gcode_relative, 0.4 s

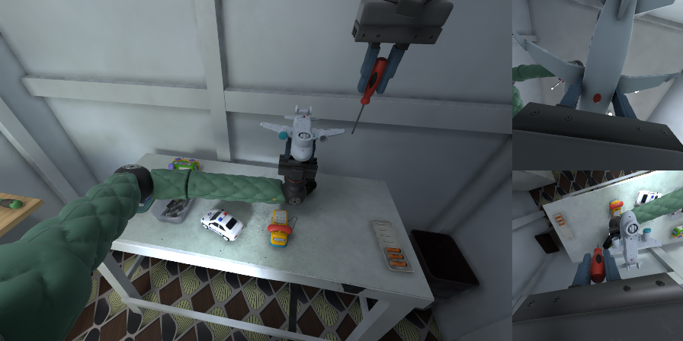R 570 -133 564, 13 0 -99, 3 100 1, 22. L 650 -30 393, 0 0 100, 0 100 0, 51. Base. Head 9 39. Camera 148 11 685, 76 13 -64, 16 -99 0

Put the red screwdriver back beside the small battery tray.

T1 G91 G1 X-11.2 Y-62.3 Z-44.8 A-9.5 B-0.9 C44.3 S0.0
T2 G91 G1 X-0.3 Y1.0 Z0.2 A0.0 B0.0 C0.0 S41.3
